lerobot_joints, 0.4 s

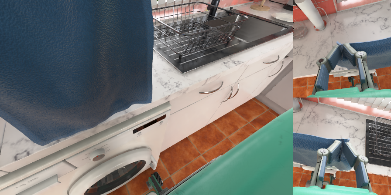R joints 157 29 90 112 -75 -92 82, 351 -109 1352, 79 1 -62, 1 -100 0, 7. L joints 170 29 76 112 -67 -80 79, 352 113 1351, 79 -1 -62, 0 -100 1, 5. Torso joints 258. Base. Camera 109 -38 1258, 57 -32 -76, -48 -88 0
{"right_j1.pos": 157.1, "right_j2.pos": 29.3, "right_j3.pos": 90.3, "right_j4.pos": 111.6, "right_j5.pos": -74.9, "right_j6.pos": -91.9, "right_j7.pos": 82.5, "right_grip.pos": 6, "left_j1.pos": 169.7, "left_j2.pos": 28.6, "left_j3.pos": 75.5, "left_j4.pos": 112.0, "left_j5.pos": -67.4, "left_j6.pos": -80.5, "left_j7.pos": 78.7, "left_grip.pos": 4, "t1.pos": 257.8, "forward.pos": 0.0, "left.pos": 0.0, "turn_left.pos": 0.0}

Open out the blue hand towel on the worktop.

{"right_j1.pos": 151.3, "right_j2.pos": 29.5, "right_j3.pos": 85.6, "right_j4.pos": 114.6, "right_j5.pos": -82.0, "right_j6.pos": -87.0, "right_j7.pos": 84.6, "right_grip.pos": 5, "left_j1.pos": 155.5, "left_j2.pos": 29.9, "left_j3.pos": 80.6, "left_j4.pos": 115.2, "left_j5.pos": -79.9, "left_j6.pos": -82.6, "left_j7.pos": 83.7, "left_grip.pos": 0, "t1.pos": 259.1, "forward.pos": 0.0, "left.pos": 0.0, "turn_left.pos": 0.0}
